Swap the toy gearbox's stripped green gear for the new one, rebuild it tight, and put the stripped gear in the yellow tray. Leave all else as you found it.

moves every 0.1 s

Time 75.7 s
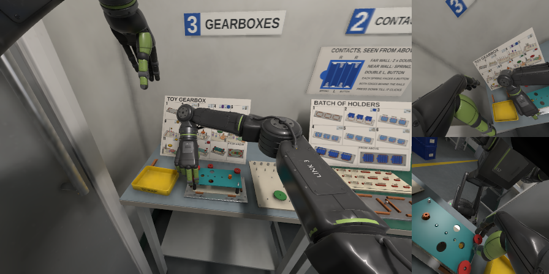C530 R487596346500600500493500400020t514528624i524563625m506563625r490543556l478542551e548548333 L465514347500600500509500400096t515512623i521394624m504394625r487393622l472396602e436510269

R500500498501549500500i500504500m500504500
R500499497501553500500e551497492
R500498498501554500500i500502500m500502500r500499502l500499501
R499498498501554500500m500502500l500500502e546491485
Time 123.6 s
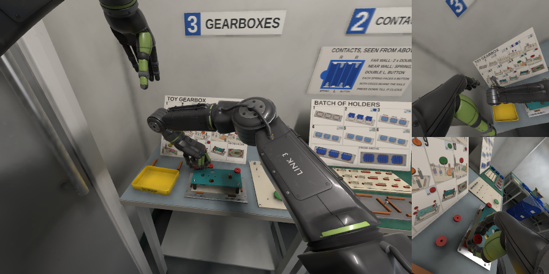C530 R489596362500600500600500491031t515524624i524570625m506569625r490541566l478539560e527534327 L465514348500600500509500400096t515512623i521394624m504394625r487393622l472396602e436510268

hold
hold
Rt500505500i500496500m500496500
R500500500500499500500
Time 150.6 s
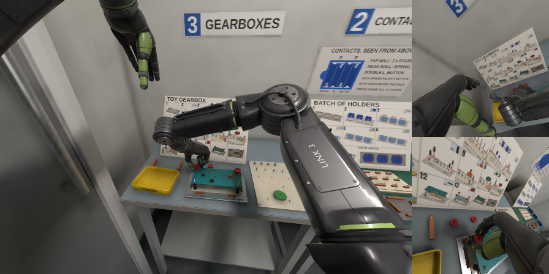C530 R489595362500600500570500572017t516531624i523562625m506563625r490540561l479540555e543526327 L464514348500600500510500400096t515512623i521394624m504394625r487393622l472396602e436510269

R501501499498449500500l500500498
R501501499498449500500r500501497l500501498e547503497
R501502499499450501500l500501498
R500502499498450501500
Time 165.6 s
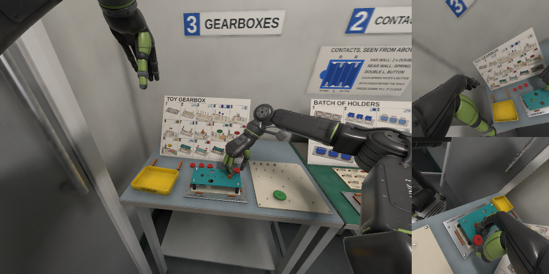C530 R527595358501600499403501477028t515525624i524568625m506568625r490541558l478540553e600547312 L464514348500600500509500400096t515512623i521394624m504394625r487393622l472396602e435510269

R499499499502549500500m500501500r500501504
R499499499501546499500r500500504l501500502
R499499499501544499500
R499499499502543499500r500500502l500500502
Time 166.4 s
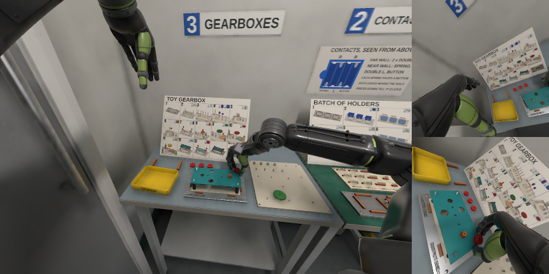C530 R527595358500600500449500586029t515525624i523569625m506569625r490541564l478540558e608549304 L464514348500600500509500400096t515512623i521394624m504394625r487393622l472396602e435510269

R500498500501551499500
R500498499501553499500r500499501l500499501
R499497499501553498500l500499501e459475530
R500497500501553498500
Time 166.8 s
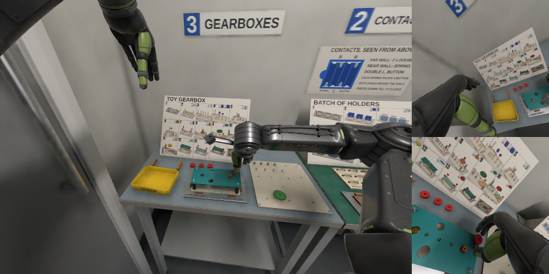C530 R527595358499600500532501595029t515525624i523569625m506569625r490540566l478539559e594542315 L464514348500600500509500400096t515512623i521394624m504394625r487393622l472396602e436510269

R500497500501554498500e454483525
R500499498501553499500e455481519
R500500498501553498500e456478513
R500499498500553498500e459480509
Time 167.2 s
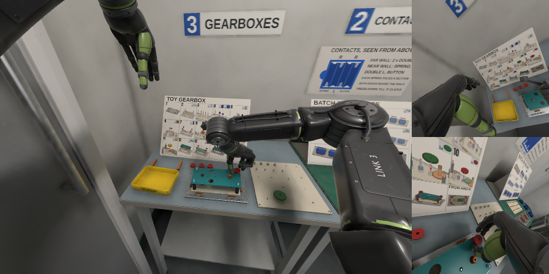C530 R527595358499600501585500552029t515525624i523569625m506569625r490540566l479539560e575533324 L464514348500600500509500400096t515512623i521394624m504394625r487393622l472396602e436510269

R499499498500552499500e465487507
R499498499501537500500e477491504
R499499499500516500500
hold
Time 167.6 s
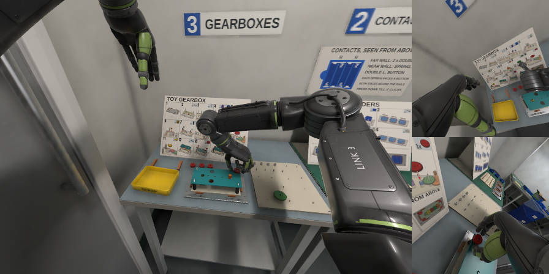C530 R527596358500600500600500491029t515525624i523569625m506569625r490540566l479539560e565529325 L464514348500600500509500400096t515512623i521394624m504394625r487393622l472396602e436510269

R500499498
Rt500502500i500499500m501499500
Rt500504500i500496500m501496500
hold
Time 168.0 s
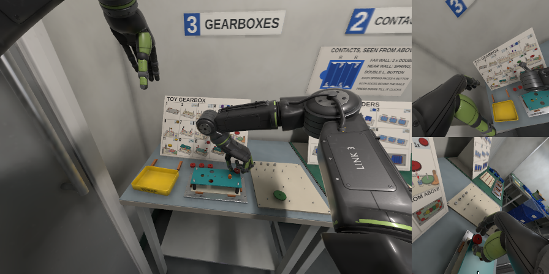C530 R527596358500600500600500491026t515526624i523567625m507567625r490540566l479539560e565529325 L464514348500600500509500400096t515512623i521394624m504394625r487393622l472396602e436510269

R499499499501498499500t500504500i500496500m500496500
R500499499501497499500t500503500i500496500m500496500
R500499499500495500500t500501500m500501500
R500499499500492501500t501504499i500499500m499498499l500500499
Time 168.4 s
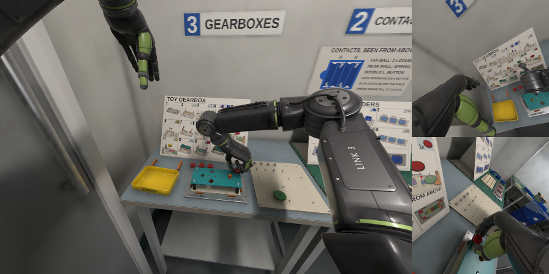C530 R527596358500600500600500494020t515529624i523563625m507564625r490540566l479539560e566529325 L464514348500600500509500400096t515512623i521394624m504394625r487393622l472396602e436510269

R499499499500483500500t501512497i499497499m499496498r500500497l501500498
R500499498499471500500t501514496i499496498m500494498l501500497
R500499498499460501500t500511497r500500497e523496490
R500499498499451501500t500511497i500494498m500494498r500500497l501500497
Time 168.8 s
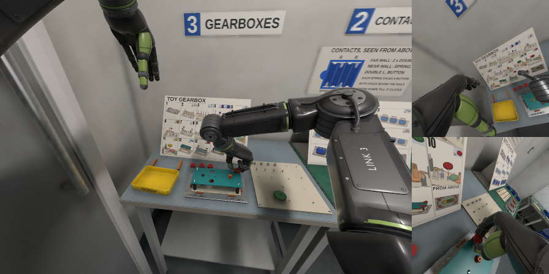C530 R527596358500600500593500536018t516531624i523563625m506564625r490540563l479539557e572528323 L464514348500600500510500400096t515512623i521394624m504394625r487393622l472396602e436510269

R500499498499447500500t500513496i500493498m500493498r500500497
R500500498499446501500t500515495m500492497r500500497l501501498
R499501498499446501500t500517495i499492498r500500497l500500498e552532480
R499501498499446501500l500500498
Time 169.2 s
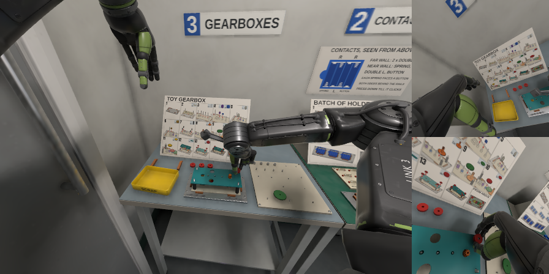C530 R527595358500600500547500588017t516531624i524563625m507563625r490540560l479539554e591535315 L464514348500600500509500400096t515512623i521394624m504394625r487393622l472396602e436510269

R500501498498447501500t500516495r500501498l500501498
R499502498498448501500i498493498
R499502498499451501500
R499502498499455501500r500501499l500501499
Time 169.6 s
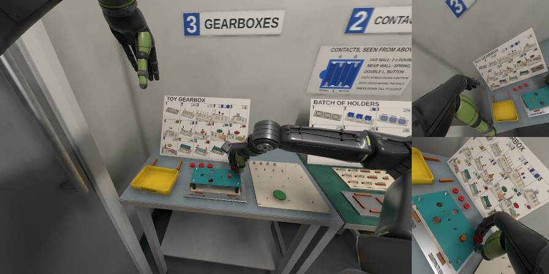C530 R527595358501600500471500596017t515531624i524562625m507564624r490540558l479540552e607547305 L464514348500600500509500400096t515512623i521394624m504394625r487393622l472396602e436510269

R499502498498457501500
R499502498498458501500
R499502498498458502500r499501499l500501499
R500502499497457502500
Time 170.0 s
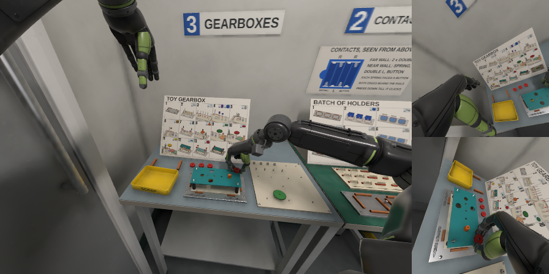C530 R528594358501600501415500553017t514531624i523562625m507563624r490541557l478541551e609551302 L464514348500600500509500400096t515512623i521394624m504394625r487393622l472396602e435510269

R499501499497455501500e488499515
R499501499498454501500e482503522
R499501499498451501500
R499501499498447501500
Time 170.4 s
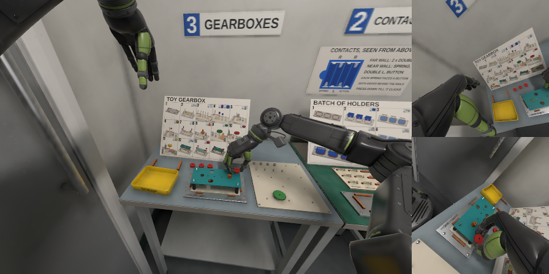C530 R528595358500600501401500487017t514530624i523562625m507563624r490542556l478542551e602551311 L464514348500600500509500400096t515512623i521394624m504394625r487393622l472396602e435510269

R499500500498445501500
R499499500498445500500e456495532
R499499500498445500500e454491528
R499499500498446500500
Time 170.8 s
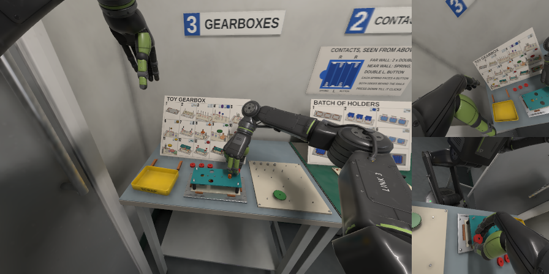C530 R528595358500600501434501425017t515531624i523562625m507563624r490542556l478542551e585549323 L464514348500600500509500400096t515512623i521394624m504394625r487393622l472396602e435510269

R499498499498448500500e459493518
R499498499498451499500e463489513
R499498499499465499500
R499498499499484499500
